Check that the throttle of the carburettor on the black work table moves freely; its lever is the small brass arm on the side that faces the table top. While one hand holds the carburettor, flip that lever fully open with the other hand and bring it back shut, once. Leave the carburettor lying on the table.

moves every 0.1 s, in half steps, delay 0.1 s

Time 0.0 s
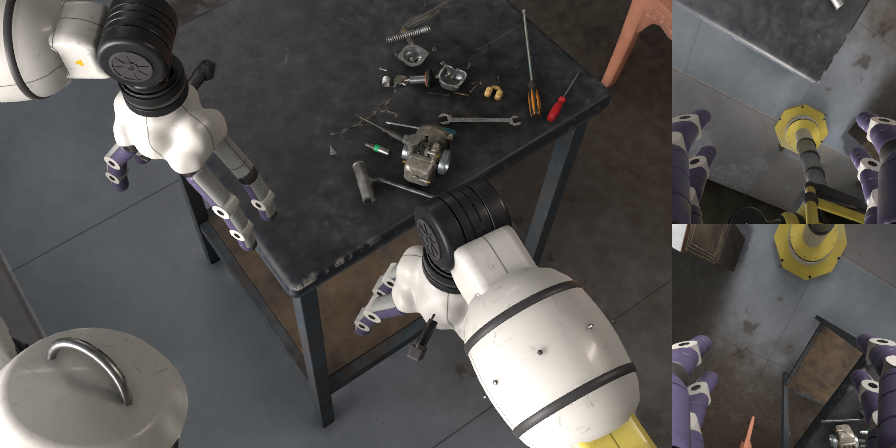C559 R525786371500600500412500547201t529383735i529616735m471616735r471384735e571721264 L431765424500600500588500453202t529617735i529383734m471383734r471617734e314693427

hold
Rt500512505i500494503m500494503r500506503
Rt500558516i500470511m500470511r500530511
Rt500609511i500435516m500435516r500565516
Rt500640483i500417511m500417511r500583511
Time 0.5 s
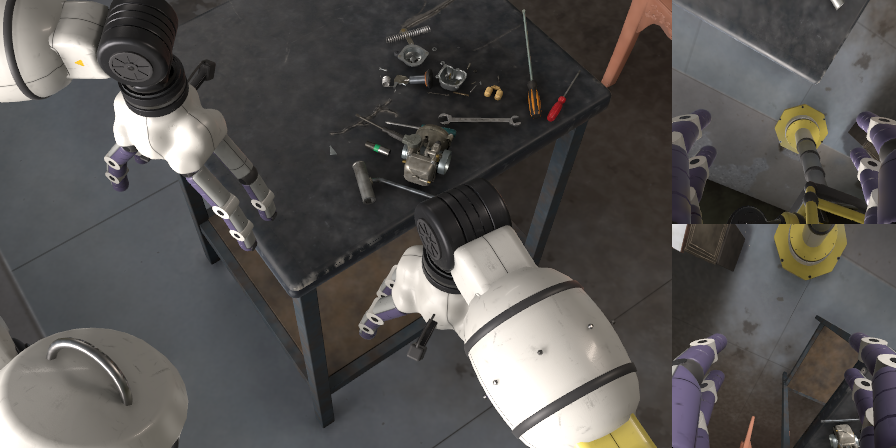C559 R525786371500600500412500547153t529421748i529599742m471599742r471401742e571721264 L431765424500600500588500453202t529617735i529383734m471383734r471617734e314693427

Rt500617462i500428503m500428503r500572503
Rt500565468i500460499m500460499r500540499
Rt500532479i500488500m500491500r500509500
Rt498527481i500480497m500500499r500500499
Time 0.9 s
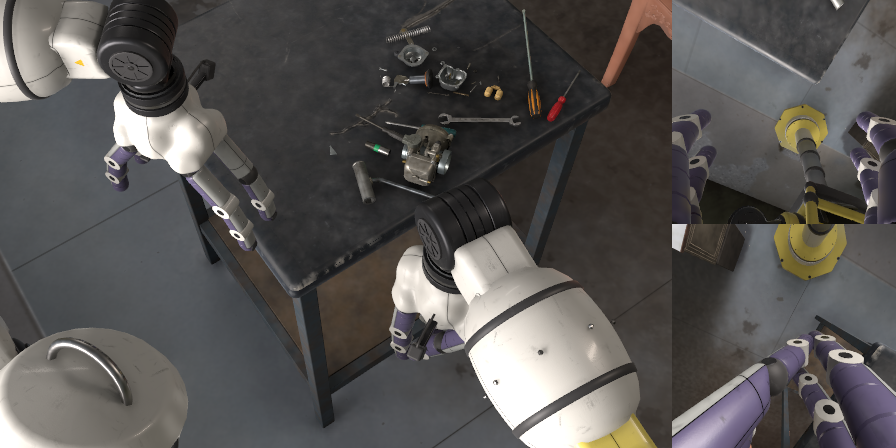C559 R525786371500600500412500547000t529531733i529548752m471521750r471479750e571721264 L431764424500600500588500453202t529617735i529383734m471383734r471617734e314693427

Rt492510491i500462484m500486486r500514486
Rt481486500i500460458m500488459r500512459
Rt475473501i500469431m500494434r500506434
Rt480468504i500471435m500507439r500493439
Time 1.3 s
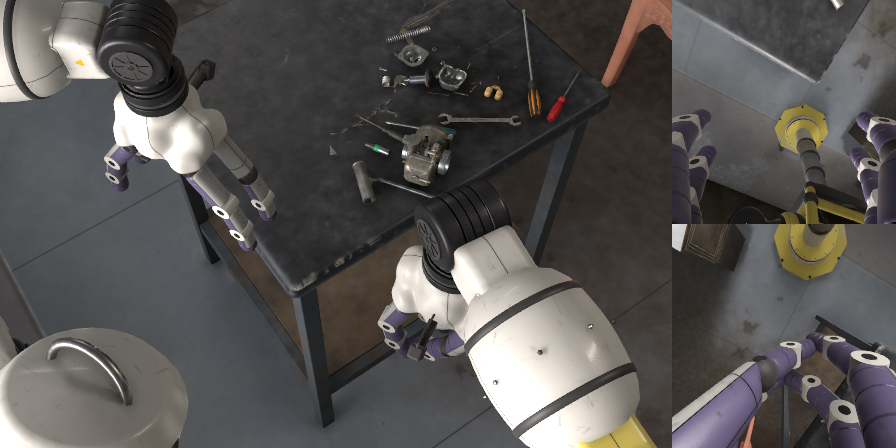C559 R525786371500600500412500547000t517529729i529541736m471510725r471490725e571721264 L431765424500600500588500453202t529617735i529383734m471383734r471617734e314693427

Rt493484500i500492460m500505467r500495467
Rt495488501i500505486m500505486r500495486
Rt496494501i500504495m500503495r500497495
Rt498496501i500501495 Lt500499500i500501500m500501500r500499500
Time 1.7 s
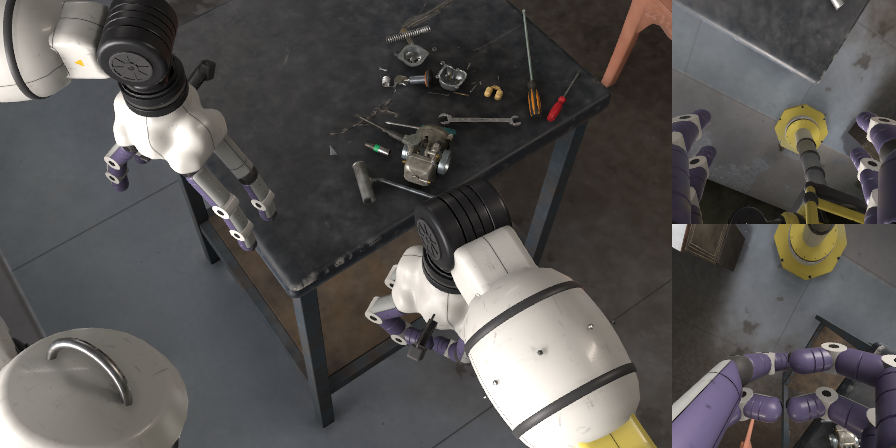C559 R525786371500600500412500547000t501500733i529519677m471516676r471484676e571721264 L431765424500600500588500453202t529617735i529383734m471383734r471617734e314693427

R500500500500504500500t499499501 L498498501498502497500t500488500i500512500m500512500r500488500
R500500500500508500500t500501500 L497498502495506491500i500512500m500512500r500488500
R498500501500514500500i500499499 L492496502492510486500t500490500i500511500m500511500r500489500
R498500501500518500500t500502500 L492494502491514480500t500494500i500511500m500511500r500489500
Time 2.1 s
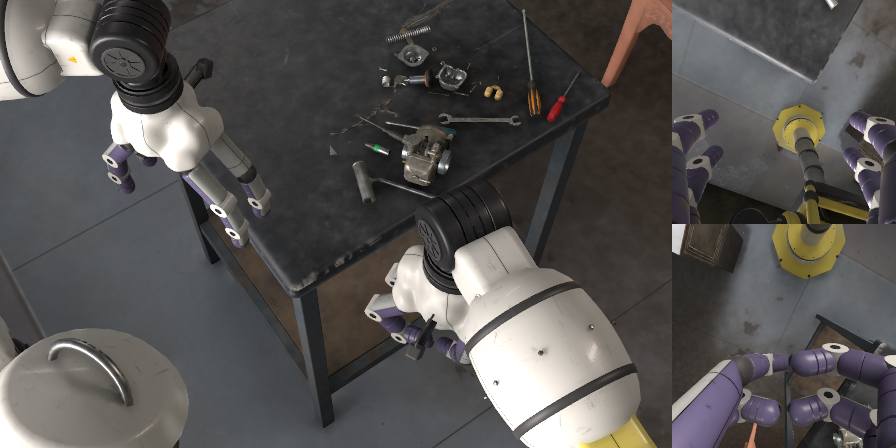C559 R525786371500600500414500550000t500498734i529519674m471518673r471482673e571721264 L431764424504600498587496451185t529605735i529395735m471395735r471605735e312696428

R500500500500524500500t500501500 L490492503488516475500t500495500i500511500m500511500r500489500
R500498500500526500500t500501501i500499499 L489494504486518471500t500494500i500504500m500504500r500496500
R498500501500528500500e491484496 L489494504486520471500t500493500i500504500m500504500r500496500
R500500500500528500500 L490494503486520471500t500501501i500505501m500505501r500495501
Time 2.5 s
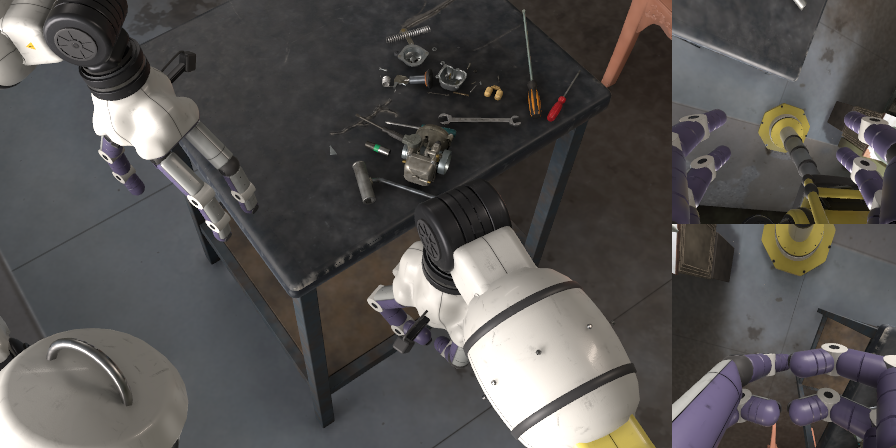C559 R525786371500600500424500565000t500500734i529518673m471518673r471482673e570719263 L430763424522597488577476441167t529598735i529404735m471404735r471596735e300711437

R500498500500528500500 L490494503486520471500t500494502i500519502m500519502r500481502
R502498499500528500500 L491496505487520470500t500497499i500501499m500501499r500499499
R501500502498528501500 L492496507487518470500t500491500i500508500m500508500r500492500
R500500500498528501500e491486496 L494496506487520470500t500500498i500491498m500491498r500509498
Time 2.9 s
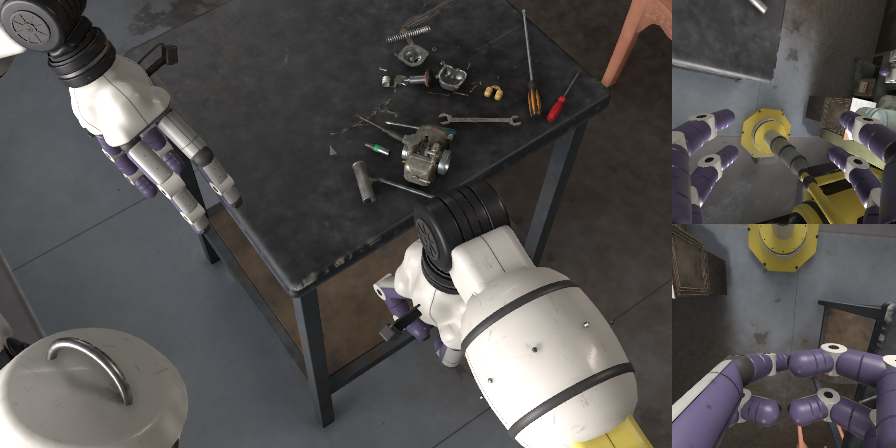C559 R525786371500600500439500579000t500500735i529518673m471518673r471482673e569716262 L429761425540589476560455434152t529592735i529414736m471414736r471586736e290735447

R500500500500528500500 L495496507489520469500r500506499
R500500500500528500500 L496498509490520471500t500503499
R500500500500528500500 L498498508490518471500i500497500m500497500r500503500
R502500499500528500500 L501500509492518470500
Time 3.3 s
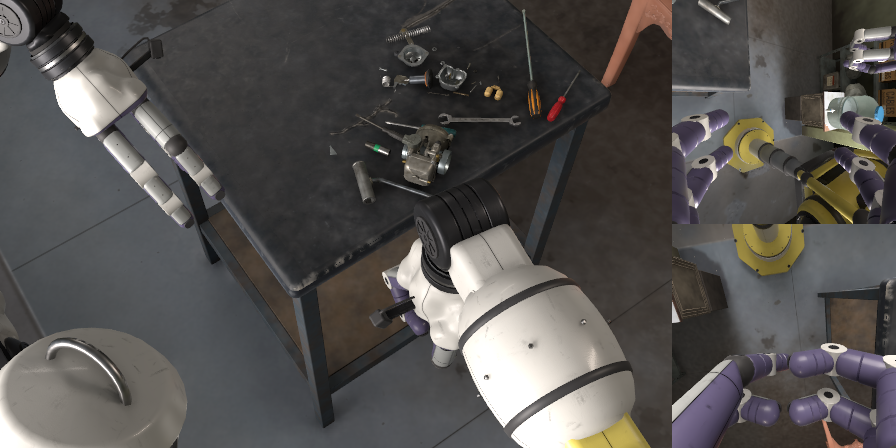C559 R525786371500600500458500591000t500500735i529518673m471518673r471482673e567714262 L428759426554576463538439430159t529592734i529408734m471408734r471592734e287761455

R500500500500526500500e492486493 L501502509492518470500
R498500501500528500500 L501502509493518467500
R498500501500528500500 L506502510493518467500
R500500500500528500500 L510504513495518468500
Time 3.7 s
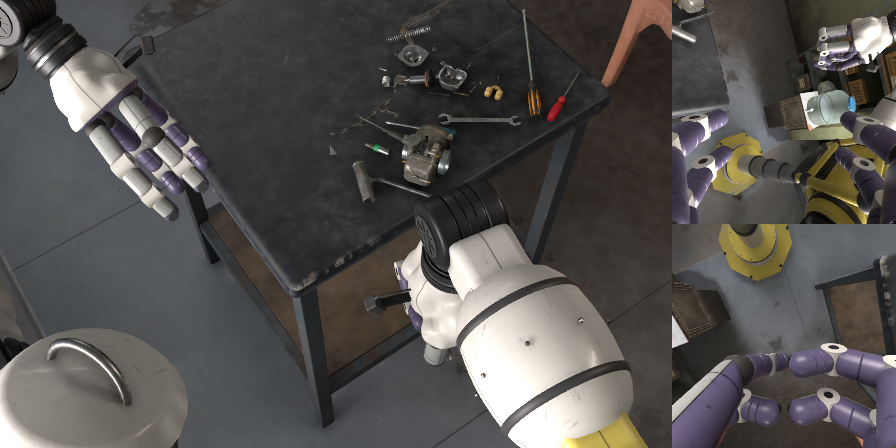C559 R525786371500600500477500597000t500500735i529518673m471518673r471482673e565711261 L429759427565559452513430430160t529593734i529407735m471407735r471593735e289786460

R502498499501526502500e492486493 L513506515496518470500
R502498499501528502500 L517508518500518468500
R500500500500528500500 L523512524502516467500
R500502500500528500500 L532514528504516467500e519556501
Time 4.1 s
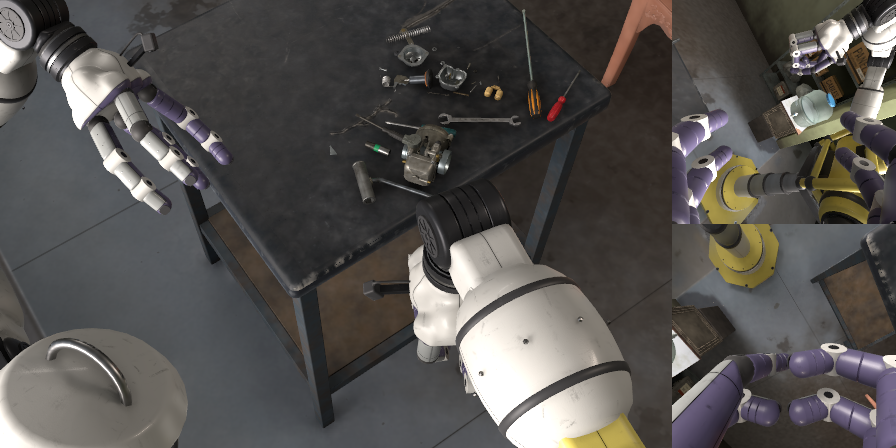C559 R525786371500600500498500600000t500500735i529518673m471518673r471482673e563708260 L432759430570543442486429431160t529593734i529407735m471407735r471593735e293806461

R500500500500526500500 L548520535508514470500e510522501
R502498499500528500500 L563526542516512472500e506488506
R500498500500522500500 L559524538517508481500e506468510
R500500500500512500500 L537516525511502491500e499470505
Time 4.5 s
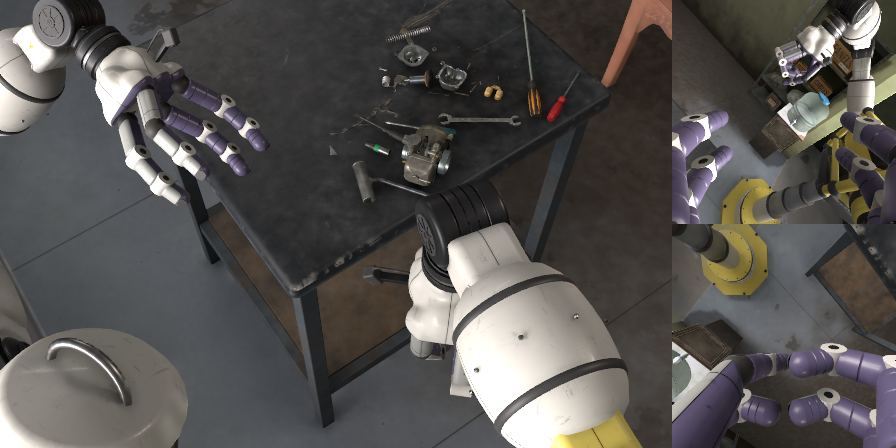C559 R525786371500600500518500598000t500500735i529518673m471518673r471482673e561706259 L443763437570533437463441428160t529593734i529407735m471407735r471593735e296811462

R500502500502506499500 L521508513506498499500e498472504
R499500498503504501500 L517506509507496500500e497474502
R500500500501506502500 L518506511507496500500e490470499
R503500501500506500500 L518506511506498499500e493464500
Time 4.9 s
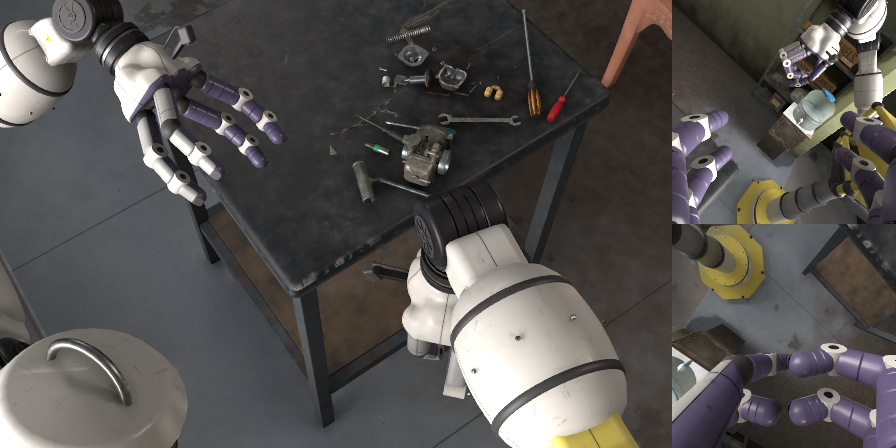C559 R525786371500600500523500597000t500500735i529518673m471518673r471482673e561705259 L448766441570534438461446426160t529593734i529407735m471407735r471593735e296804463

R500500500500504500500 L517506509504498500500
R500500500500504500500 L515506510504498500500
R502498499500506500500 L516506512506498499500e495470499
R499500498500506500500 L516506512506500499500e508488507
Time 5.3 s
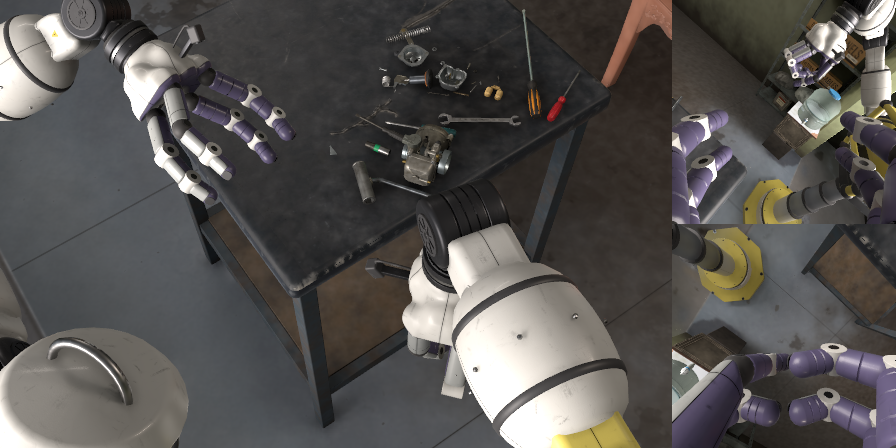C559 R526786371500600500527500596000t500500735i529518673m471518673r471482673e560705259 L451767443570536439461448424160t529593734i529407735m471407735r471593735e294796463

R498500501500506500500 L519506512507500500500e519508512
R500502500500506500500 L525510515508500502500e541526523
R501498502500508500500 L528508516508500502500
R499500498500508500500 L529512513511500503500
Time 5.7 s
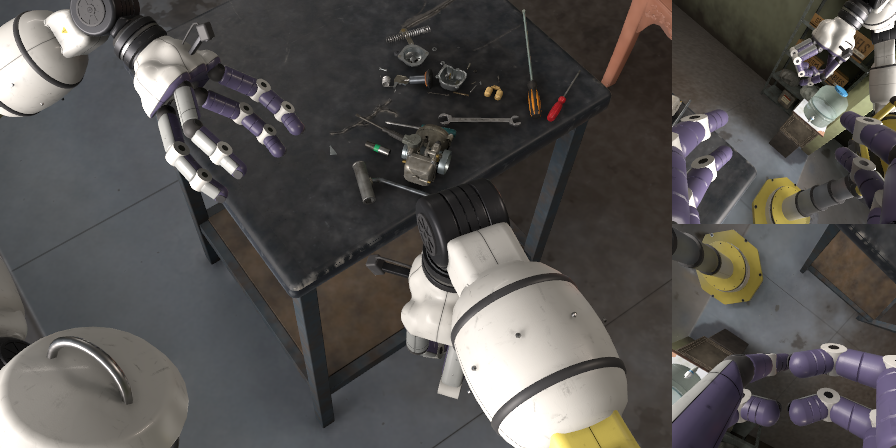C559 R525786371500600500532500595000t500500735i529518673m471518673r471482673e560704259 L455769445570539440460452422160t529593734i529407735m471407735r471593735e298796465

R500500500500508500500 L530512515511500503500
R500500500501508502500 L530512515511500503500
R500500500501510502500 L527512514509500504500
R500500500500512500500 L534516519513500506500
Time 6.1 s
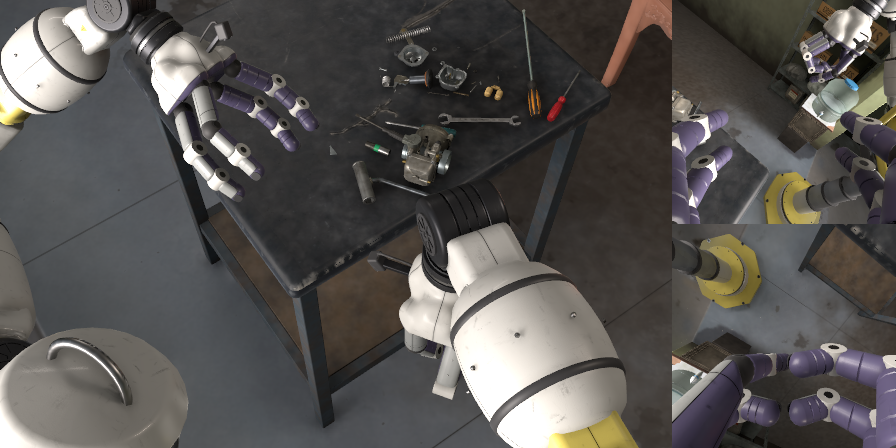C559 R525786371500600500538500593000t500500735i529518673m471518673r471482673e559703259 L461772449569545443461457419160t529593734i529407735m471407735r471593735e310803471

R500500500500516500500 L548522528518500508500
R503502501500518500500e490488494 L562526531522500510500
R502502499502522499500 L571530535525500515500
R500500500502524499500 L576534539530502520500
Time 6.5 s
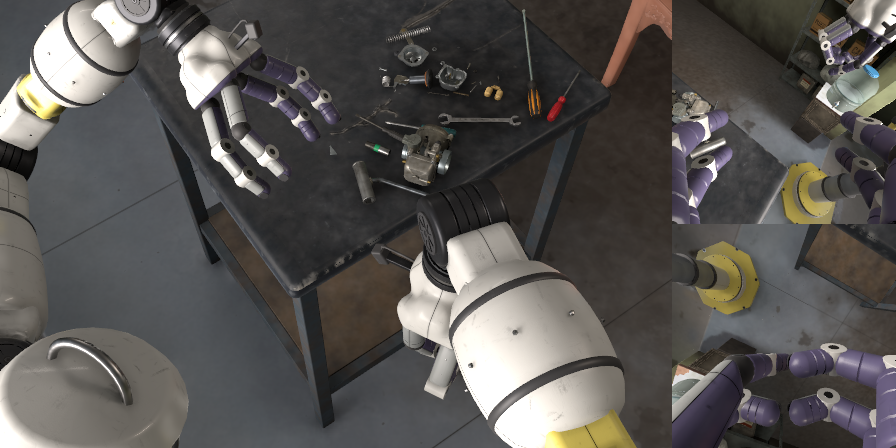C559 R526787371500600499549500587000t500500735i529518673m471518673r471482673e558702258 L471777455565556449462465414160t529593734i529407735m471407735r471593735e326807476

R498498501503526501500 L582536542532502523500
R502502499501528502500 L584538541533500525500
R499500498501528502500e487486494 L583538540533498525500
R500498500500528500500 L580536539531500526500
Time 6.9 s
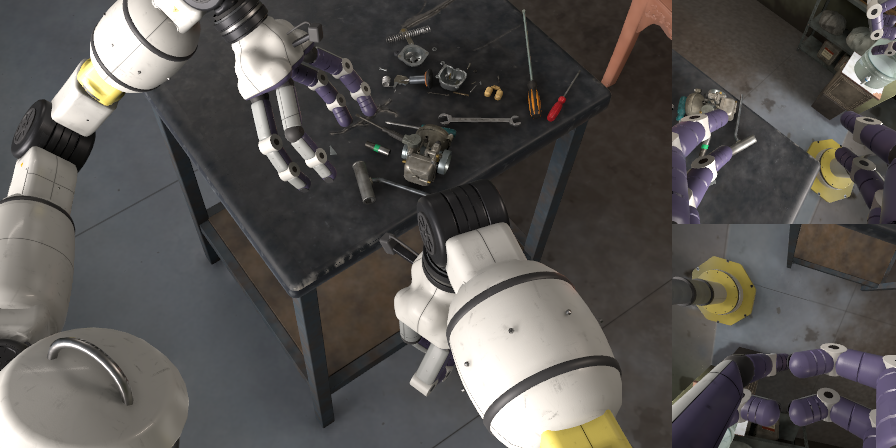C559 R525787371500600500565500576000t500500735i529518673m471518673r471482673e556699258 L487786464553575460464477409160t529593734i529407735m471407735r471593735e354803482

R500498500502528499500 L581538541530500529500
R503502501502526499500 L583538540530500529500
R502502499503526501500 L581538536530500529500e608440486
R499498498501528502500e498494492 L579538537530502529500e592418484
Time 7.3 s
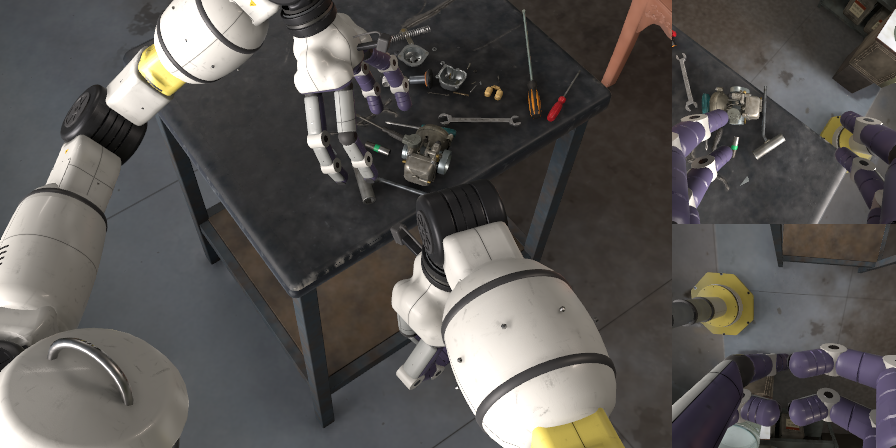C559 R526787371501600500579500561000t500500735i529518673m471518673r471482673e552696257 L503794474535590474465486407160t529593734i529407735m471407735r471593735e380794482

R499498498501528502500e485484495 L580540539530502529500e582398478
R500500500500528500500 L580542539530502529500e584392470
R500500500502526499500 L575538538527502526500e582398462
R500500500502522499500 L565532532525500523500e577414458
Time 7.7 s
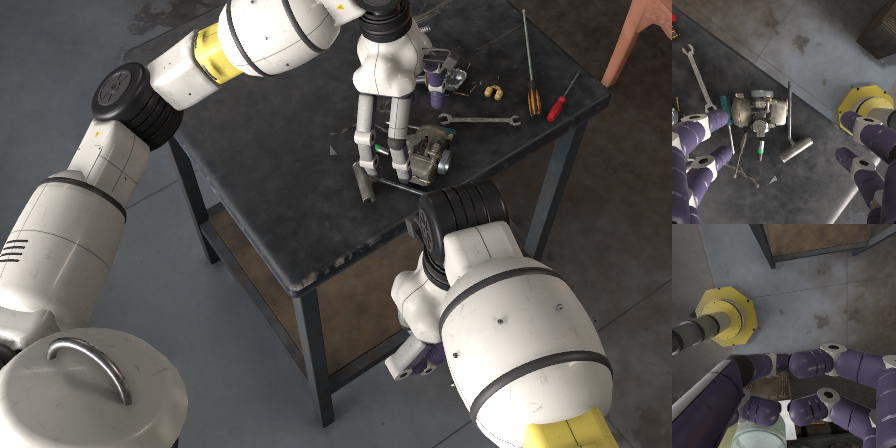C559 R525786371500600499590500543000t500500735i529518673m471518673r471482673e549693257 L518803482512599488463494407160t529593734i529407735m471407735r471593735e401775476

R500500500502516499500 L548526528521500516500e560436463
R498500501503512501500 L537518520515500510500e547458470
R500500500501506502500 L520512514511500503500e523480487
R500500500500502500500
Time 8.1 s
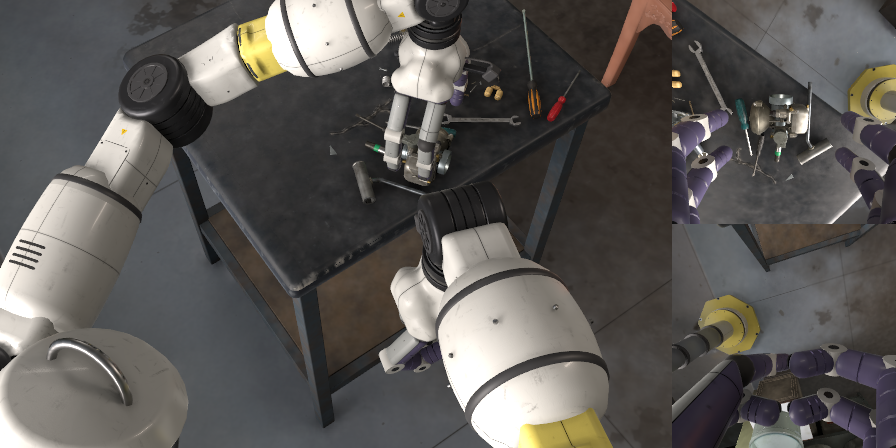C559 R525786371500600500595500532000t500500735i529518673m471518673r471482673e547692256 L527808488499600497463497407160t529593734i529407735m471407735r471593735e417761467

L501502502505500497500
hold
Lt500497500i500501500m500501500r500499500
L502512499t500493500i500511500m500511500r500489500e492498502
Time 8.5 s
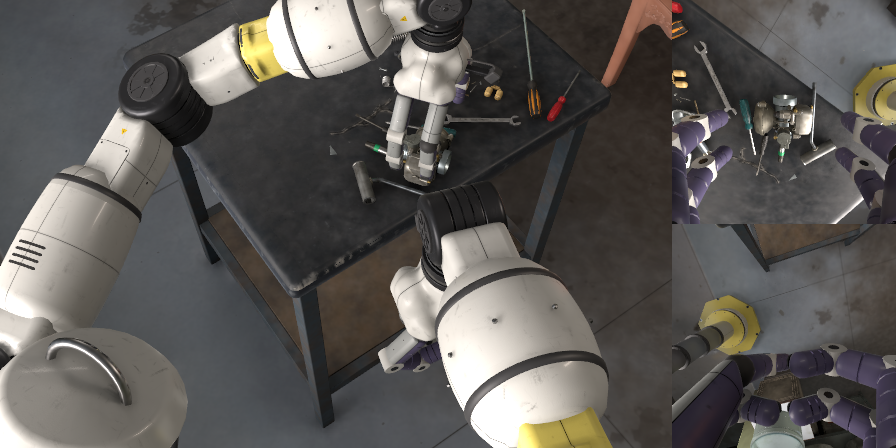C559 R525786371500600500595500532000t500500735i529518673m471518673r471482673e547691256 L527808488500600500463500407160t529593734i529407735m471407735r471593735e418760467

L500524500e486492504
L500540500t500492500i500505500m500505500r500495500e483500507
L500550500501502497500t500503500i500501500m500501500r500499500
L500556500t500497501i500510501m500510501r500490501
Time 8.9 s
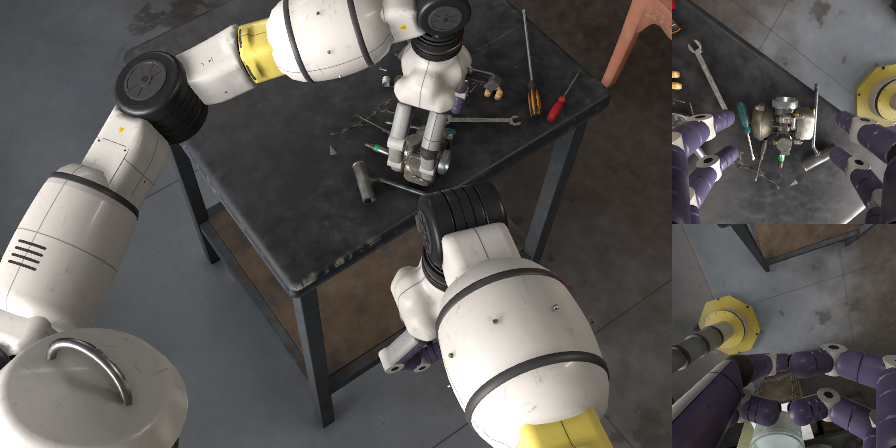C559 R525786371500600500595500532000t500500735i529518673m471518673r471482673e547691256 L528814488500600500463500407142t529584734i529416735m471416735r471584735e416759468

L501554502t500499500i500502500m500502500r500498500
L501548502t500498500i500501500m500501500r500499500
L500538500t500490500i500510500m500510500r500490500
L500530500t500498500i500498500m500498500r500502500
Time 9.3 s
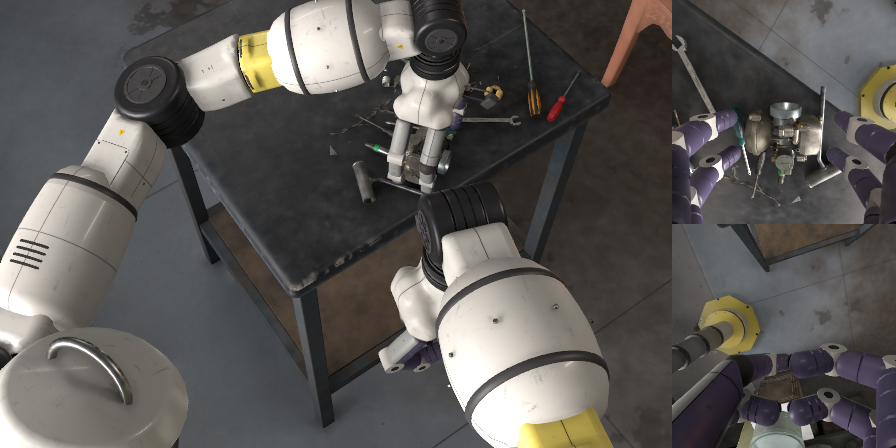C559 R525786371500600500595500532000t500500735i529518673m471518673r471482673e547691256 L528825488500600501462501407138t529584735i529420735m471420735r471580735e414765470

L500524500
L500514500
Lt500501500
hold
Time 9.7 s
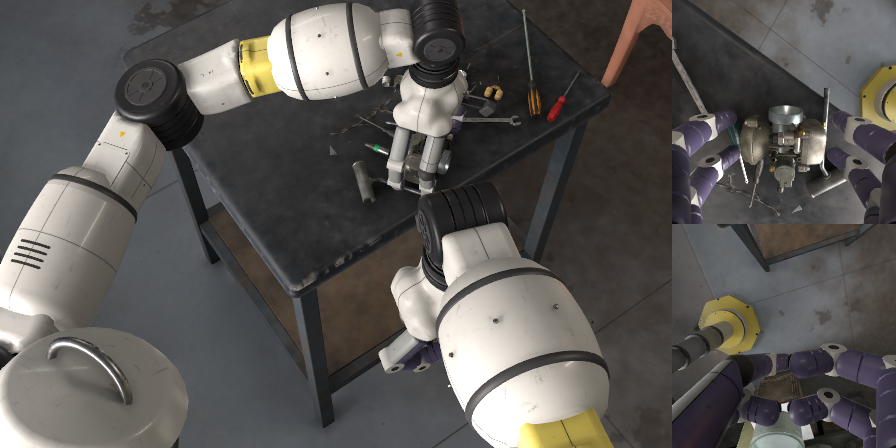C559 R525786371500600500595500532000t500500735i529518673m471518673r471482673e547691256 L528829488501600500462501407136t529581735i529419735m471419735r471581735e413767471

hold
Lt500497500i500500499m500500499r500500499
Lt500493500i500504500m500504500r500496500
Lt500494500
Lt500497500i500505500m500505500r500495500
Li500505500m500505500r500495500
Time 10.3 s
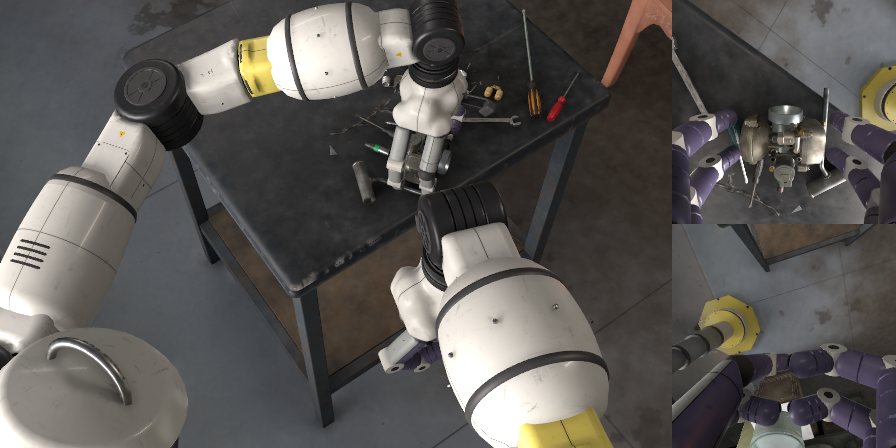C559 R525786371500600500595500532000t500500735i529518673m471518673r471482673e547691256 L528829488501600500462501407129t529576735i529421735m471421735r471579735e413768471

Li500505500m500505500r500495500
Lt500504500i500505500m500505500r500495500
Li500505500m500505500r500495500
Lt500503500i500505500m500505500r500495500
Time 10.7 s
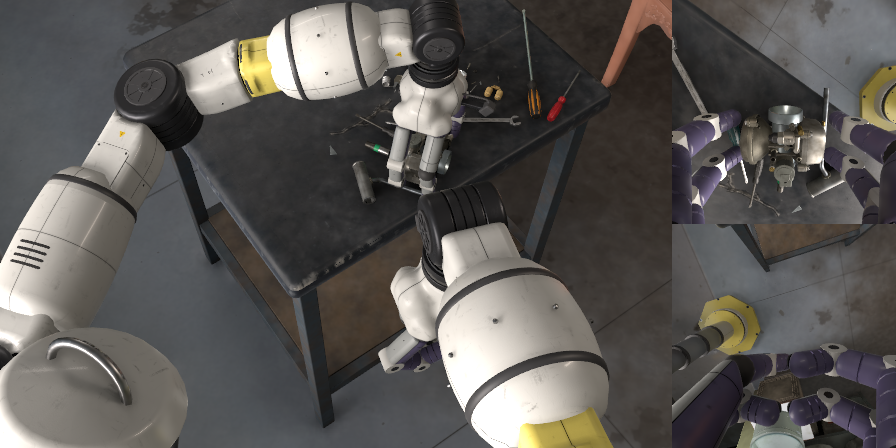C559 R525786371500600500595500532000t500500735i529518673m471518673r471482673e547691256 L528829488501600500462501407124t529576735i529427735m471427735r471573735e413768471

Li500505500m500505500r500495500
Li500505500m500500499r500495500
Li500499500m500499500r500495500
Li500499500m500499500r500495500
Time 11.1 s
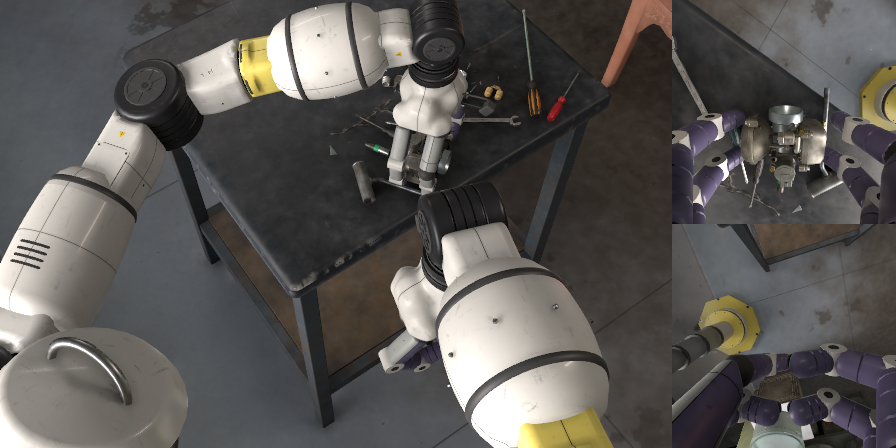C559 R525786371500600500595500532000t500500735i529518673m471518673r471482673e547691256 L528829488501600500462501407122t529579735i529431735m471430734r471567735e413768471

Lt500495500i500505500m500506500
Lt500486500i500518499m500518499r500485499
Lt500478499i500531496m500530497r500472496
Lt500477498i500537494m500537495r500464494
Lm500536494r500463493
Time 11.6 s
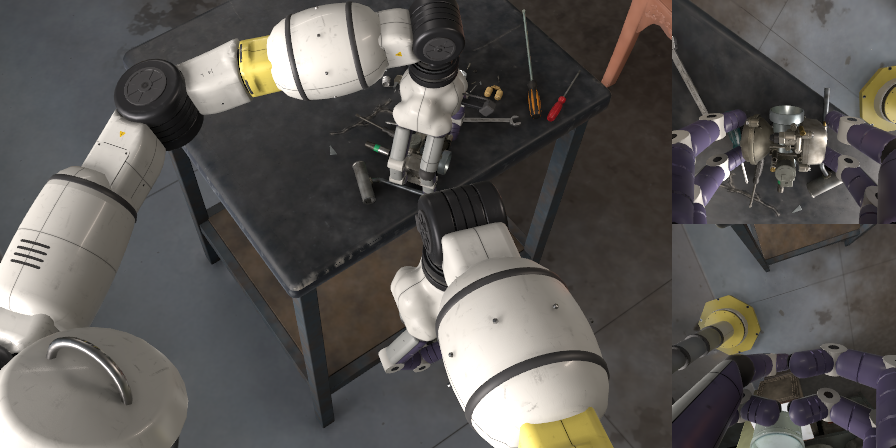C559 R525786371500600500595500532000t500500735i529518673m471518673r471482673e547691256 L528829489501600500462501407110t530570735i529434735m471433734r471566735e413768471

hold
hold
R507496508502502503500 L500486500
R515492519505502509500 L499472498500498500500
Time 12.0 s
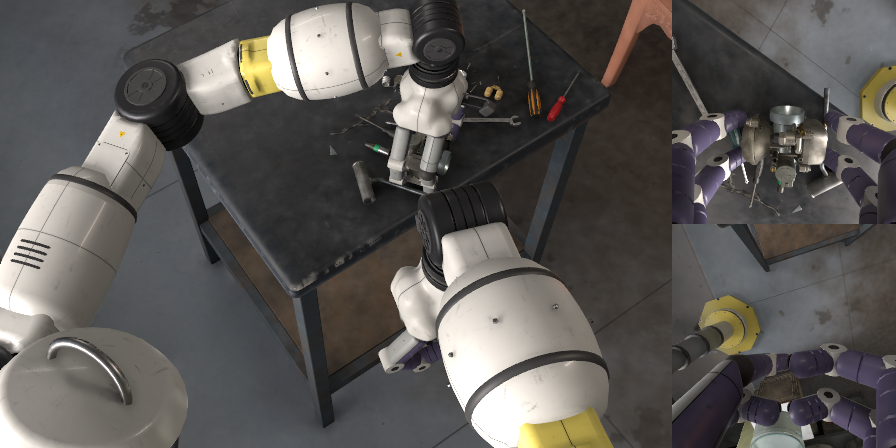C559 R525786372500600500595500532000t500500735i529518673m471518673r471482673e547691256 L528829488501600500462501407109t530570735i529435735m471434734r471566735e413768471

R527486531509504516500 L499458498497490495500
R533484541512504521500 L496452498494482490500
R541478555514506524500 L494444501489476485500
R545478562516508528500e570574508 L495442499486472483500
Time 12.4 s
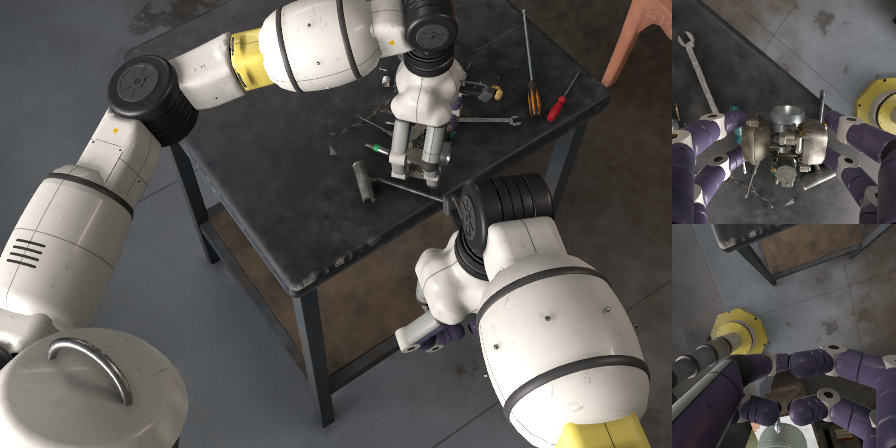C559 R530783379489599506595509530000t500500735i529518673m471518673r471482673e554697257 L527822488505600498471500404109t530570735i529435735m471434734r471566735e410765472

R547476565518508531500e572582509 L494444497482470480500
R546480559519508533500e569588511 L494456494480470481500
R539478560519508533500e564590514 L492458498481470483500
R536482558518508531500e558594517 L494458497479472484500
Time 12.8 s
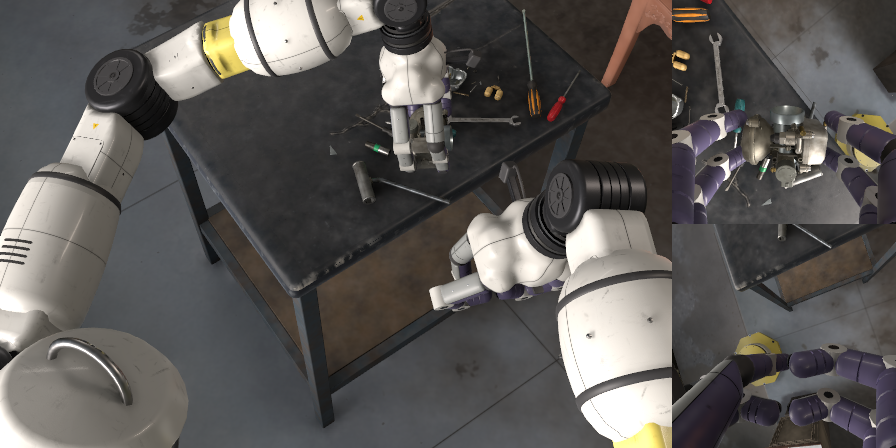C559 R538778393468593518593527527000t500500735i529518673m471518673r471482673e566712260 L527812487520597490492491401109t530570735i529435735m471434734r471566735e401765475

R534480559518508531500e556602521 L494456494479472484500
R529482555516508532500e550604522 L492458493478474485500
R528484556517508534500e542600524 L493456492475474485500
R524486553517506534500e534600527 L492456493475474485500
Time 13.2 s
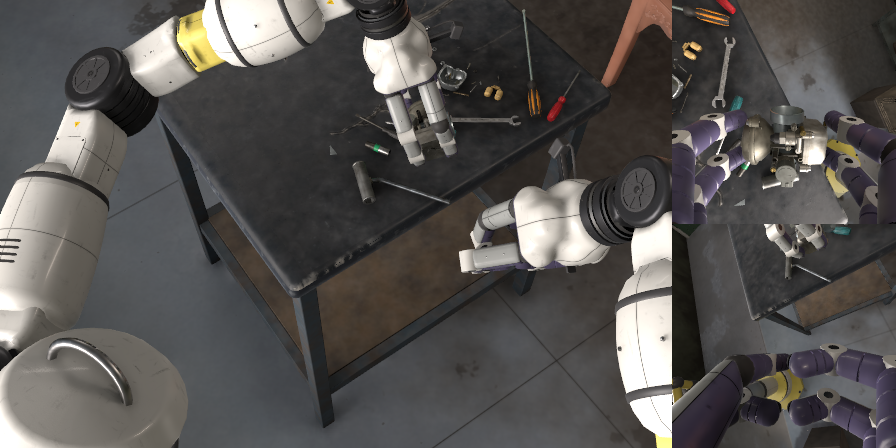C559 R544773405449581529586544526000t500500735i529518673m471518673r471482673e577732266 L526803485533593482511477403109t530569735i529435735m471434734r471566735e392767478

R518486552517506534500e528600528 L491456492474474487500
R516486548516506535500e521598529 L491454492474474487500
R514488548516506535500e515594530 L491456489472476488500
R509490548516506535500e511592526 L491456489471476487500
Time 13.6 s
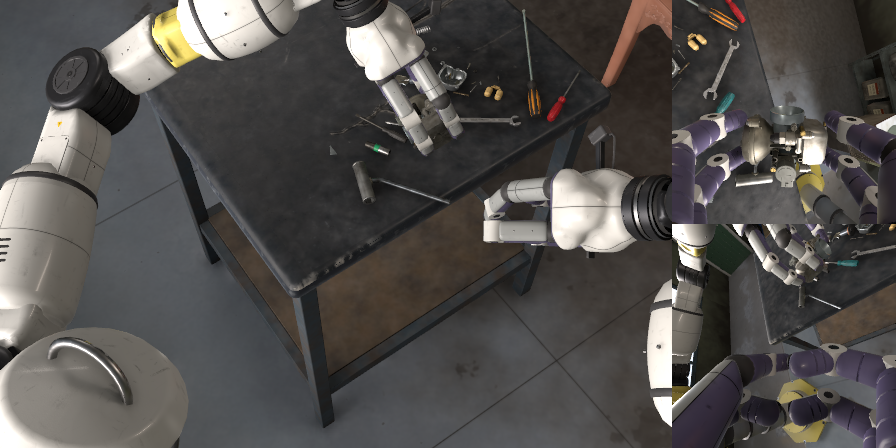C559 R548769416433564539574561528000t500500735i529518673m471518673r471482673e581751273 L525794483546585475527459413109t530569735i529435735m471434734r471565735e383769480

R505490545516506535500e507594528 L491456489471478487500
R504490544516506535500e504594530 L489454488470478488500
R501492541514504536500e497586527 L489452485469478490500
R496492541514504536500e494582529 L490454487469480490500
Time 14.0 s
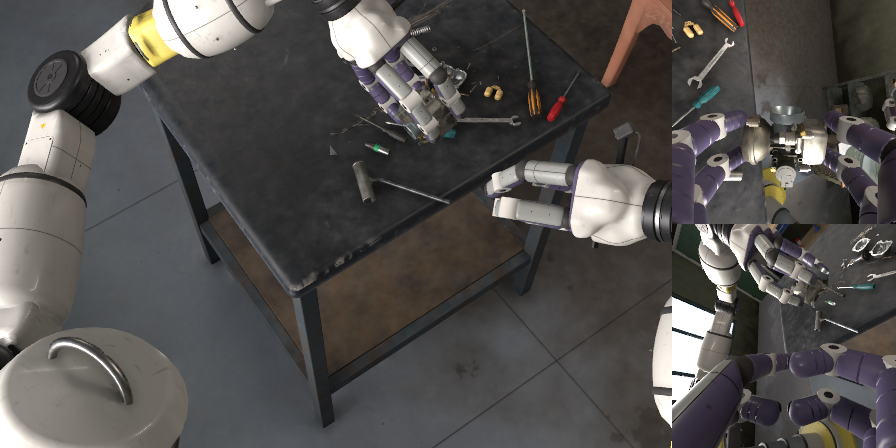C559 R549765426422542546559574532000t500500735i529518673m471518673r471482673e582769280 L524785480557575468537441429109t530569735i529435735m471434734r471565735e373772482

R493492539514504536500 L489454485469482490500
R490492538514502536500 L489454485466482490500
R486492536514502536500e479602535 L488454484466482490500e456512504
R482494536514502536500e471610538 L488452484464482491500
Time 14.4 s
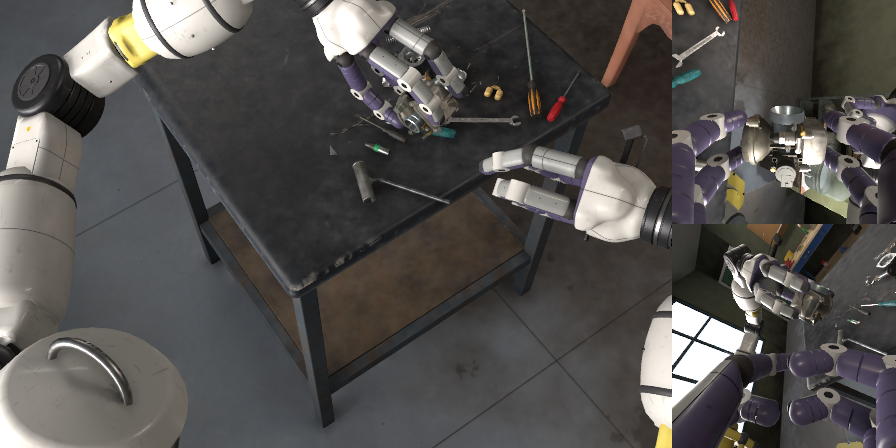C559 R547763434415519550541583538000t500500735i529518673m471518673r471482673e580783286 L523776477567563461542424450109t530569735i529435735m471434734r471565735e365775482

R480498533515502538500e469610534 L488452484465484492500
R479494531515500538500e466594529 L489452481465486492500
R473496529515500538500e462592531 L489452481465486492500
R470496529514500536500e455592530 L489454481465488492500
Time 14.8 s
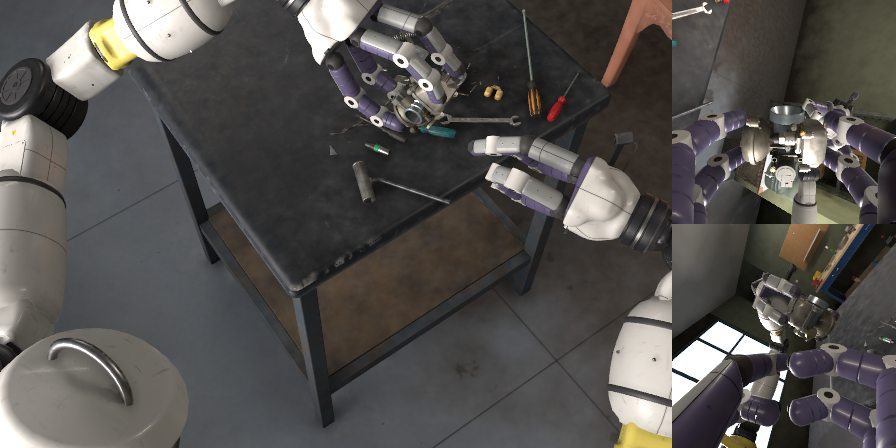C559 R543761441414493551520587545000t500500735i529518673m471518673r471482673e573803294 L521766473575550457544413476109t530569735i529435735m471434734r471565735e357777482

R470498524512500532500e453586530 L490454483467490491500
R473498518510500529500e454576529 L491464484473492493500
R479498512509500523500e463558524 L493474488479496496500
R483500507506500515500e470542520 L495482491486498496500
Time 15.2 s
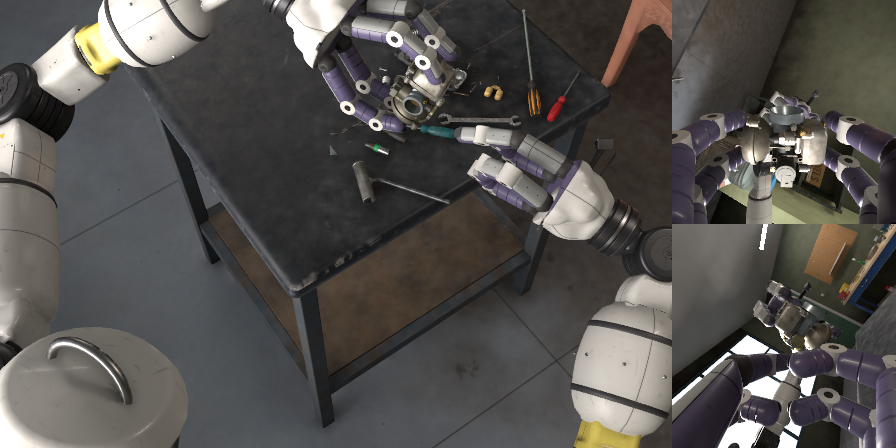C559 R538759445417472549502586551000t500500735i529518673m471518673r471482673e564818300 L520757469581537454541409498109t530569735i529435735m471434734r471565734e350779482

L498488497
R497500502502500503500
hold
R500500500
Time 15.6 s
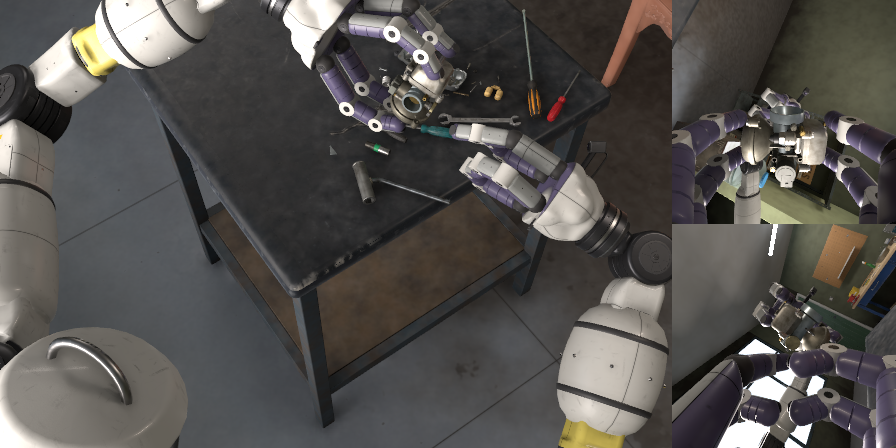C559 R536759446419467549498585553000t500500735i529518673m471518673r471482673e560824302 L519756468581534453540408502109t530569735i529435735m471434734r471565734e349780482

hold
hold
R489492502
R478484506
R466476508
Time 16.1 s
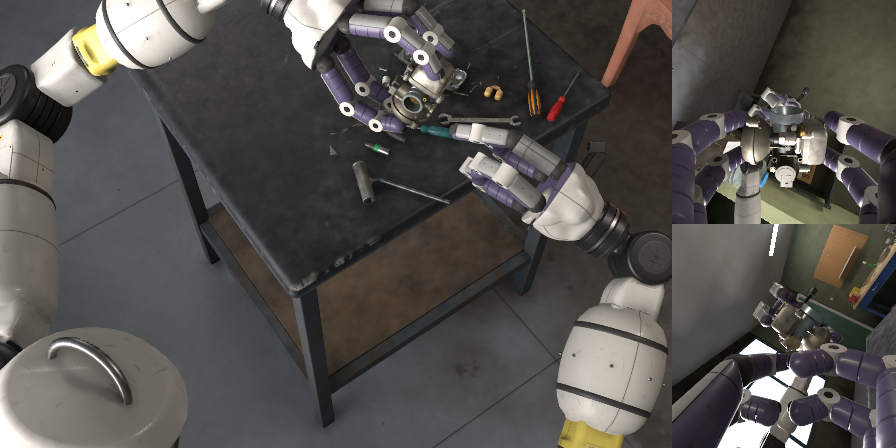C559 R536759446419467548497585553000t500500735i529518673m471518673r471482673e560824302 L520756468581534453540408502109t530569735i529435735m471434734r471565734e349780482

R462474510499500498500
R465480516
R474490519
R482502522
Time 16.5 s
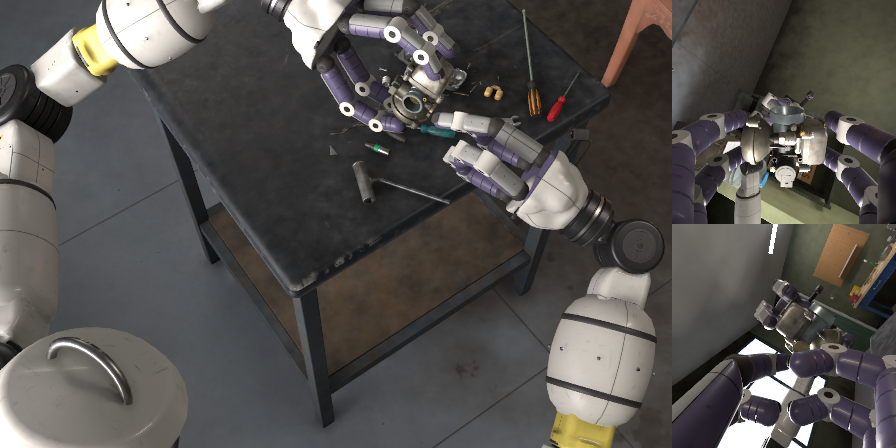C559 R529754449419468548498585553000t500500735i529518673m471518673r471482673e559822304 L520756468581534453540408502109t530569735i529435735m471434734r471565734e349780482

R490506519
R494506510507504496500 L499496498497500499500
R495506503516506491500 L499494498
R495508499523510487500
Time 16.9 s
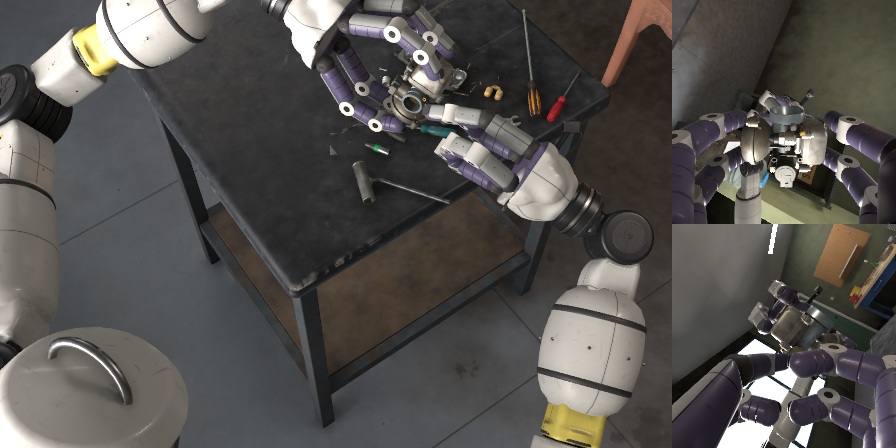C559 R526754452419468548499584554000t500498736i529518673m471518673r471482673e556821307 L519756468581534453540408502109t530569735i529435735m471433734r471565734e349780482

R495508499527512482500t501504498
R495510499528512481500
R495510499531512482500t501505498e497510499
R496512500531512482500e496512500
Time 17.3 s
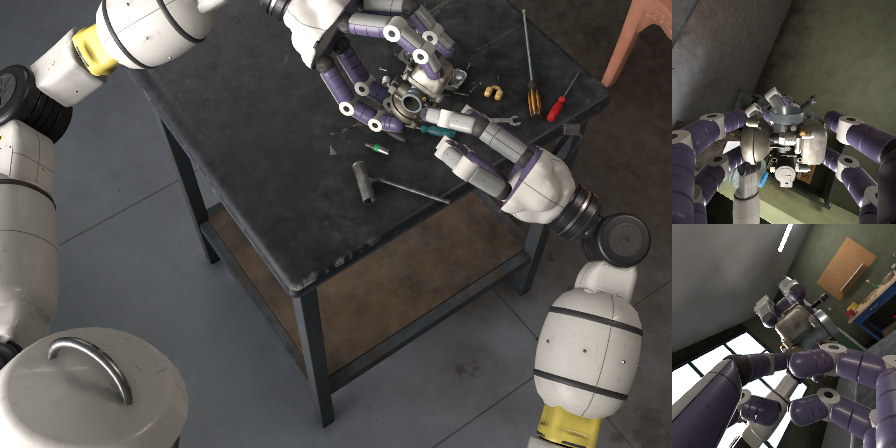C559 R525756452419468549512572568000t500497736i529518673m471518673r471482673e555824307 L519756469581534453540408503109t530569735i529435735m471433734r471565734e349780482

R496512500532512479500t500506498e493510500
R497512502530512480500t500506497
R495512503530512480500t500506497
R498514504531512482500t500506497
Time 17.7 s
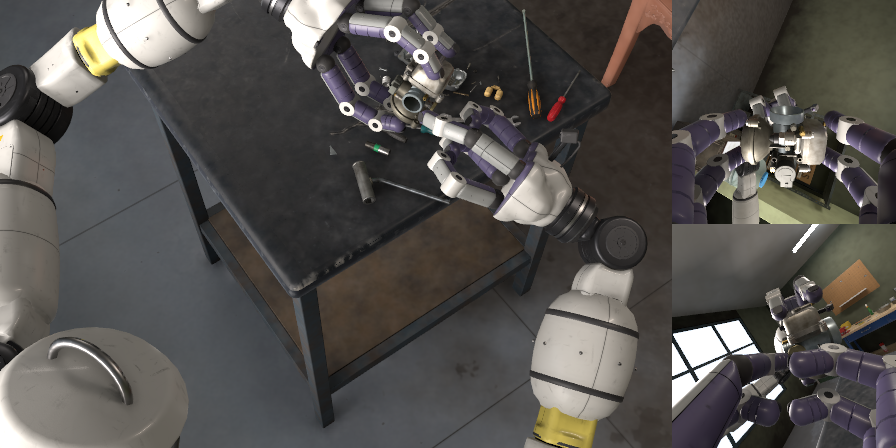C559 R525757452419468548528552581000t500498735i529518673m471518673r471482673e554826308 L519756469581534453540408502109t530569735i529435734m471433734r471565734e349781482

R499512505531514482500 Lt499481498i501535494m501535494r501463494
R501512506530514480500 Li501535494m501535494r501463494
R501510506530512480500t500506498 Li501535494m501535494r501463493
R502508508528512481500 Li501535494m501535494r501464493
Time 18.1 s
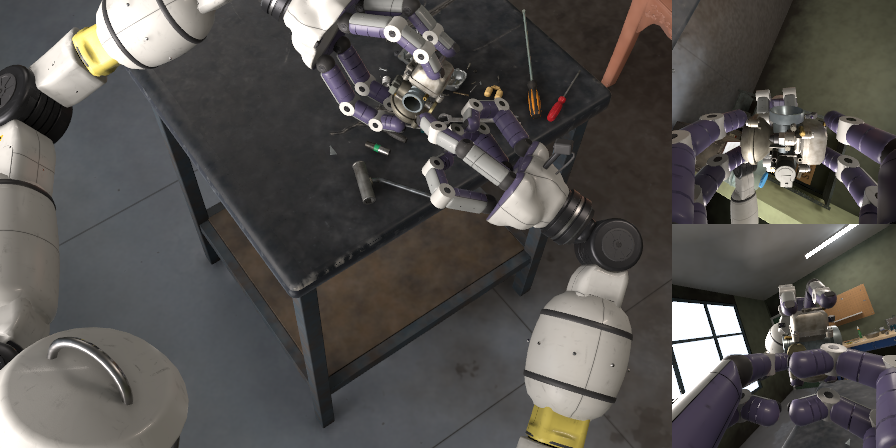C559 R524760452419467549541527587000t500499735i529518673m471518673r471482673e551828309 L520756469581534453540408503109t530569735i529435734m471433734r471565735e349781482

R501508509525510483500 Li501535494m501535494r501464493
R501506506524510486500t500507497 Li501535494m501535494r501463494
R504504507521510488500 Li501535494m501535494r501464494
R504506507515508489500 Li501535494m501535494r501464494
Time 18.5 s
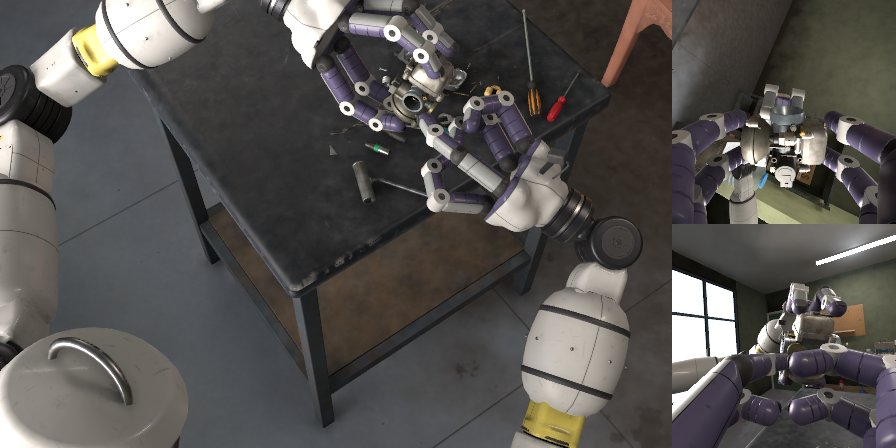C559 R524761453418467548549504587000t500499735i529518673m471518673r471482673e549828311 L519756469582534453540408503109t530569735i529435734m471433734r471565734e349781482

R503504505509506492500 Li501535494m501535494r501464494
R503504505505504497500 Li501535494m501535494r501464494
R502504503502502499500t499508496 Li501535494m501535494r501464494
Li501535494m501535494r501464494
